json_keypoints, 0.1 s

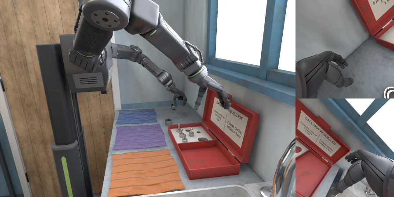R 485 -297 284, 0 0 -100, 100 0 0, 81, tips 13 -10 103, 18 89 104, 3 90 105, -11 90 102, -24 88 86. L 520 259 108, 0 0 -100, -100 0 0, 35, tips 13 -16 105, 20 -63 105, 5 -64 105, -9 -34 55, -18 -32 50. Base. Camera 218 -916 514, 8 96 -28, 99 -10 -5
{"right": {"points": [484.8, -297.4, 404.4, 434.3, -297.2, 284.5, 534.9, -297.1, 284.3], "thumb": [12.5, -10.4, 103.3], "index": [17.8, 89.0, 104.3], "middle": [3.3, 89.6, 105.3], "ring": [-10.6, 89.9, 102.2], "little": [-23.7, 87.8, 85.8]}, "left": {"points": [519.2, 259.3, 227.9, 492.0, 259.3, 107.8, 547.0, 259.3, 108.0], "thumb": [13.0, -15.6, 104.6], "index": [19.8, -62.8, 105.5], "middle": [4.9, -63.7, 104.9], "ring": [-8.5, -34.3, 55.0], "little": [-18.1, -32.3, 50.0]}, "base": [0.0, 0.0, 0.000]}

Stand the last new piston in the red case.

{"right": {"points": [484.8, -297.6, 404.3, 434.3, -297.5, 284.3, 534.9, -297.4, 284.3]}, "left": {"points": [519.7, 318.5, 229.9, 492.4, 318.8, 109.9, 547.3, 319.1, 109.9], "thumb": [12.9, -15.8, 104.6], "index": [19.7, -62.8, 105.4], "middle": [4.9, -63.8, 104.9], "ring": [-8.5, -34.3, 54.9], "little": [-17.8, -32.4, 49.4]}}
